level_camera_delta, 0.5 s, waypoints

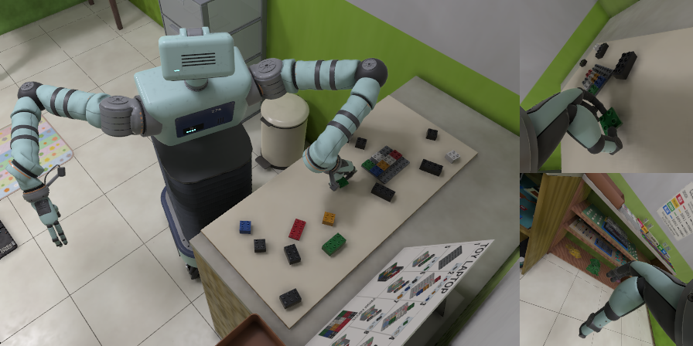R -577 1069 603, 0 100 0, 41 0 -91, 81, tips 13 -10 103, 18 89 104, 3 90 105. L 250 1046 753, 0 100 1, -85 0 -53, 16, tips 14 -19 91, 15 -58 92, 5 -37 56. Base. Camera 1892, 0 80 60, 100 0 0

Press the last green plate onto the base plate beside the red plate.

R500500500 L500492499500500500485t500497499i501503499m500500500 B500500500
